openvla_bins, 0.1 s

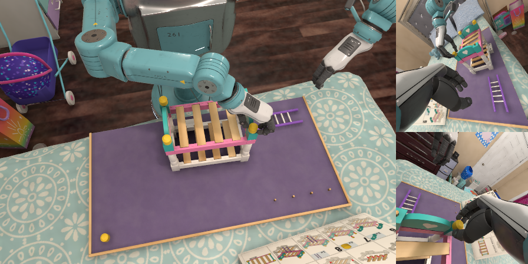R 148 -15 706, 9 46 88, 94 26 -23, 24, tips 15 27 124, 24 65 126, 7 66 125. L 354 -151 747, 4 45 89, 76 -59 26, 26, tips 15 -26 124, 24 -67 126, 6 -67 125. Base. Camera 876, -3 -45 -89

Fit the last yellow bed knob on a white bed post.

125 127 123 128 129 130 91 128 128 128 128 128 128 128 128 128 128 128 128 128 128 128 70 128 128 128 128 128 128 128 128 128 128 128 128
